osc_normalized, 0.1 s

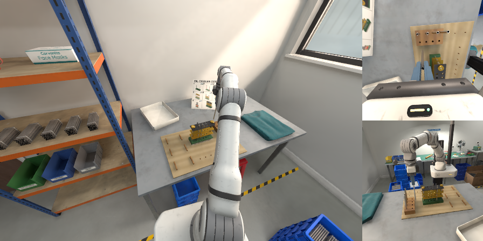R 695 -295 1088, 0 0 -100, -99 -14 0, 7. Base. Camera 7 131 1559, 75 -17 -64, -22 -98 0

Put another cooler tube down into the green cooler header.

[-0.068, 0.116, 0.060, 0.000, 0.000, 0.000, 0.99, 0.000, 0.000, 0.000]
